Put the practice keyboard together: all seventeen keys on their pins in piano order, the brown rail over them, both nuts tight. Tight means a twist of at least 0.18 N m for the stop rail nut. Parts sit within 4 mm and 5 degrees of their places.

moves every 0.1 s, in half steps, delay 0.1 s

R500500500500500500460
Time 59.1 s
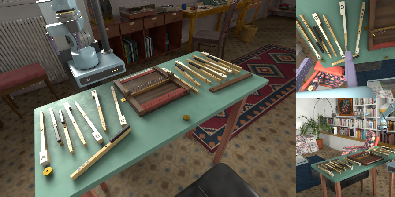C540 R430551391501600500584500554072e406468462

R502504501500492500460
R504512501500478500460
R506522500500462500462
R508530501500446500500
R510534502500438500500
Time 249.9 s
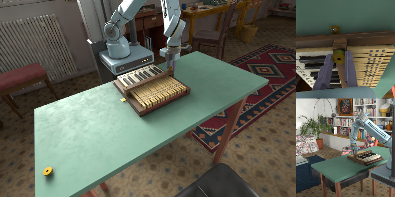C540 R524599422500600500548500412024e513500487

R485502499499614502500
R485502501499614502500e544542531
R486502503499614502500e544548531
R487502506499612502500e542548530
R489502507499612502500e540550532
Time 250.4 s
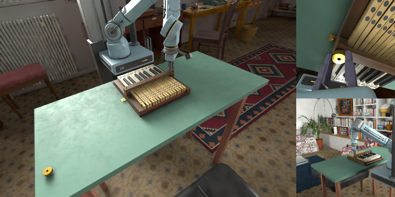C540 R521599423500600500446501416024e523511495

R491502507499612502500
R493502508499608502500
R495502507499588504500
R496502505499566502514
R497502501499536502500
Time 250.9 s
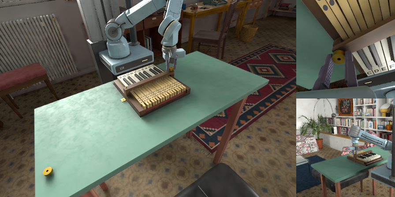C540 R520599425501600500401501487026e531522501

R499502502499512502500
hold
hold
hold
R492500497500490500500
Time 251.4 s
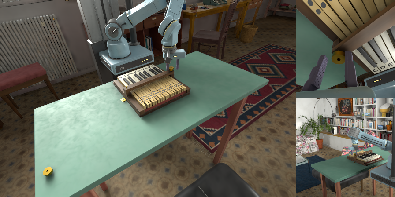C540 R520599425500600500400500491038e532523502

R488500493500478500500
R491500490500462500500
R499500491500444500500
R506500489500418500500
R509500486503396499500
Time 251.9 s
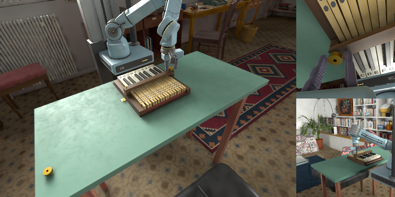C540 R519599423500600500414500449038e528517498

R514500486503386499500
R515498488500382500500
R517498495500384500500e467462475
R518500498503384499500
R519502501503384499500
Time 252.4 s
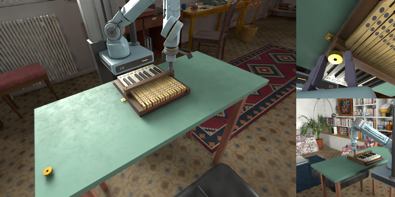C540 R523599420500600500505500400038e518505489

R518500504500382500500
R517498511500384500500
R514498514502384501500
R510500514503384499500
R506500517503384499500
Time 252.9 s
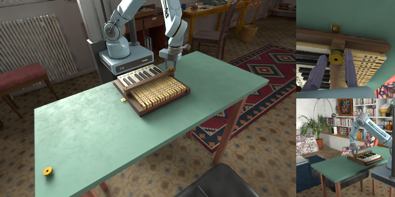C540 R527599423500600500591500459038e507496482

R502500518500384500500e466478483
R499500519500384500500e468480484
R495500519503384499500e463478478
R490500516503384499500
R489500513500384500500
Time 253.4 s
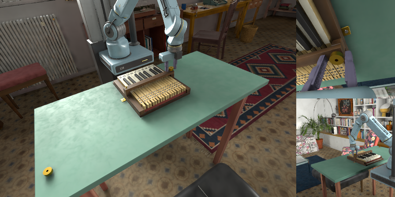C540 R526599428500600500571500571038e497490476

R487500512500384500500
R482498508501384498500
R482500504501384498500
R481500499501382498500
R482500496502384501500
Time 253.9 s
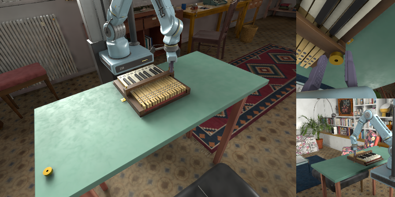C540 R521599429500600500468500595038e486486468

R484500492502386501500e466500471
R487500489501384498500e466502471
R488500485501384498500e464502465
R492498482501384498500e464506464
R496500482501382498500e467510462
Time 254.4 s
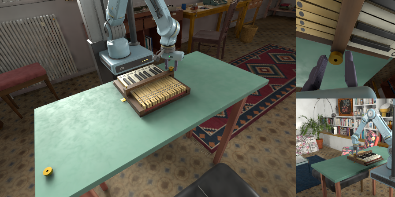C540 R518599426500600500404500527038e476487459

R500500483501386498500
R501500485500408500500
R504500489500432500500
R508500496502456501500
R510502502502472501484
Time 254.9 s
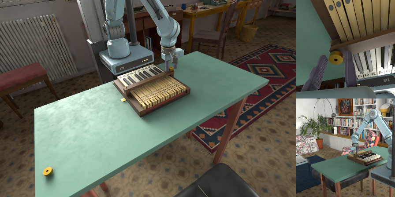C540 R519599423500600500414500450038e471490452

R508500503500486500500
R504500501
hold
hold
R500500500500500500492
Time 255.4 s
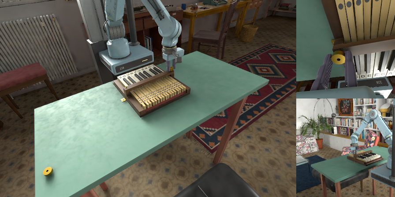C540 R520599423500600500416500446026e471490451

hold
hold
hold
hold
R499500502500524500500
R498500506500552500500
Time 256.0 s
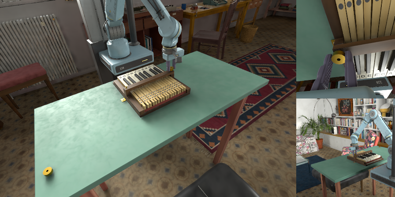C540 R520599424500600500410500457025e471490452

R497500508500580500500
R498500510500600500500
R500500511499610502500
R503500510499612502500e535492538
R505500508499612502500e538494537
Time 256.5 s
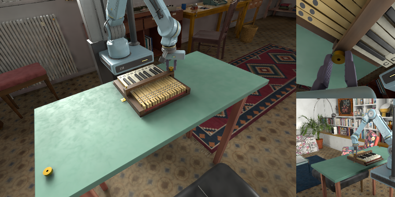C540 R520599426501600500408500540025e478487460

R508502507499612502500
R509502505499614502500
R509502503499614504500
R510502502499612504500
R509502499499612502500
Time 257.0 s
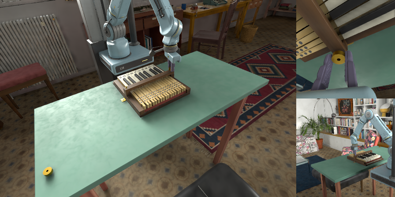C540 R522599428500600500489500599025e487487468

R510502495499614502500
R508502495499612502500
R507502492499612502500e542514530
R506502489499612502500
R502502488499614502500
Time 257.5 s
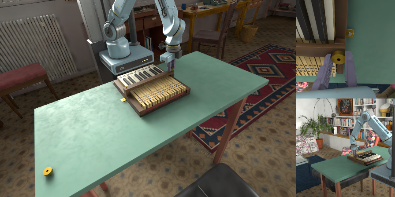C540 R525599427501600500581499558025e497490476

R500502487499614502500
R498502487499614504500
R496502488499614504500
R491502488499612502500
R491502490499610502500e544530527
